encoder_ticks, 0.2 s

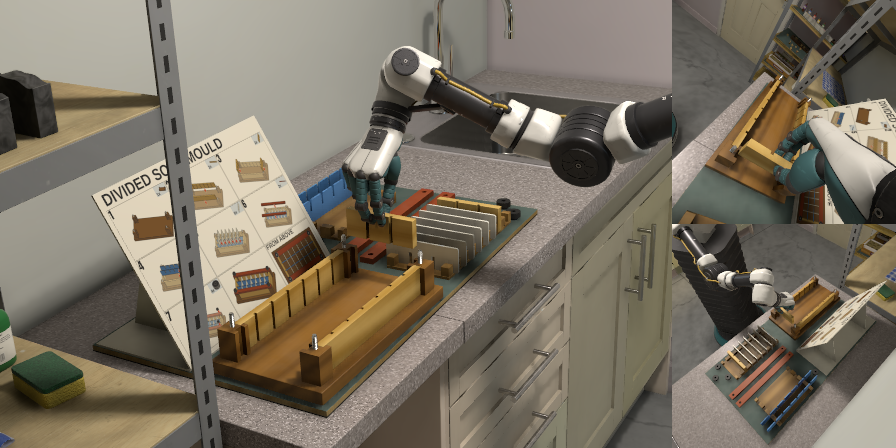R joints 49 29 66 57 -102 -59, 568 -377 153, -1 0 -100, 52 85 0, 8, tips 14 34 124, 23 57 126, 6 58 125, -10 43 56, -22 42 51. Torso joints 451. Base. Camera 520 1212 815, 7 -92 -39, -100 -5 -6
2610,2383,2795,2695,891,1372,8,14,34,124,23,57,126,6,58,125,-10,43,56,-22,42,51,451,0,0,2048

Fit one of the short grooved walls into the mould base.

2604,2379,2783,2692,901,1357,0,16,50,118,22,48,123,5,51,122,-10,43,56,-22,42,51,451,0,0,2048
